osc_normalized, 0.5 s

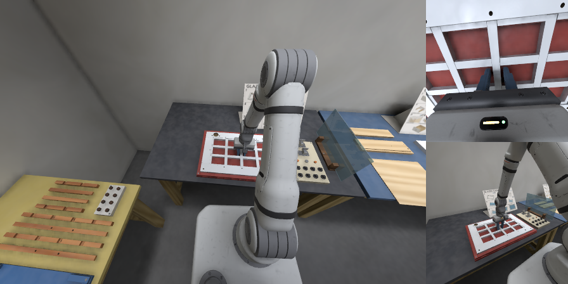R 492 -7 29, 0 0 -100, 7 100 0, 28. Base. Camera 0 152 738, 63 2 -78, 3 -100 0

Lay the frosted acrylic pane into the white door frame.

[0.007, -0.162, 0.191, 0.000, 0.000, 0.000, 0.49, 0.000, 0.000, 0.000]
